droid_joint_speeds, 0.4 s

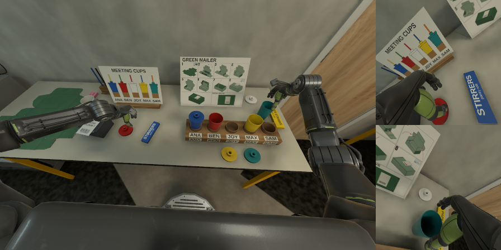R joints 48 37 -19 63 34 -69 10, 636 -438 141, 0 0 -100, 98 -21 0, 88, tips 15 -5 125, 24 98 126, 6 98 126, -10 40 66, -21 39 60. L joints 73 68 -96 108 42 -49 63, 497 326 98, 1 1 -100, -100 -5 -1, 43, tips 15 -18 124, 24 -75 125, 7 -76 125, -10 -40 66, -21 -39 60. Torso joints 473. Base. Head 3 54. Camera 97 4 632, 59 3 -81, 5 -100 0

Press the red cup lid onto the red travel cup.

[0.01, 0.00, 0.00, 0.00, 0.00, 0.00, 0.00, 0.08, 0.000, 0.000, 0.000, 0.000, 0.000, 0.000, 0.000, 0.000, 0.000, 0.000, 0.000, 0.000, 0.000, 0.000, 0.000, -0.04, 0.15, -0.20, -0.34, 0.06, 0.46, -0.13, 0.56, 0.000, 0.000, 0.000, 0.000, 0.000, 0.000, 0.000, 0.000, 0.000, 0.000, 0.000, 0.000, 0.000, 0.000, 0.000, -0.002, 0.000, 0.000, 0.000, 0.00, 0.00]
